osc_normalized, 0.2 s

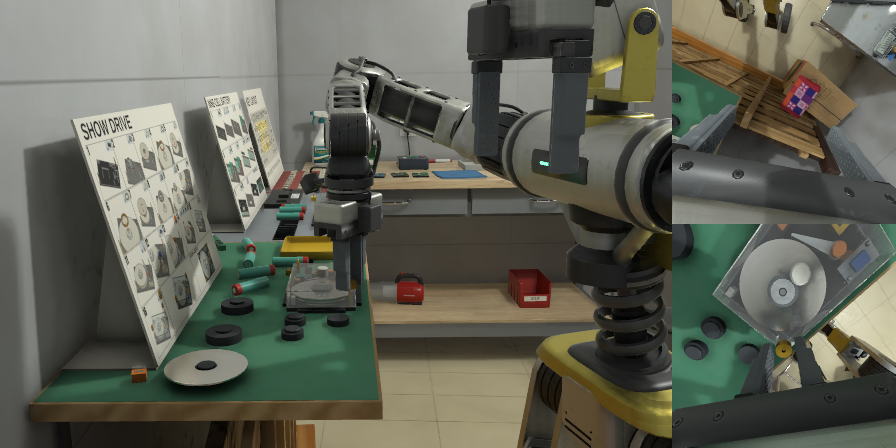R 338 -162 1056, 0 0 -100, -76 -65 0, 27. L 310 240 1284, 0 0 -100, 0 100 0, 110. Base. Camera 608 734 1348, -26 -94 -22, -96 27 -2

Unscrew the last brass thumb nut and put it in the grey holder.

[0.000, 0.000, 0.000, -0.001, 0.001, 0.707, 0.76, 0.000, 0.000, 0.000, 0.000, 0.000, 0.000, -1.00, 0.000, 0.000, 0.000]
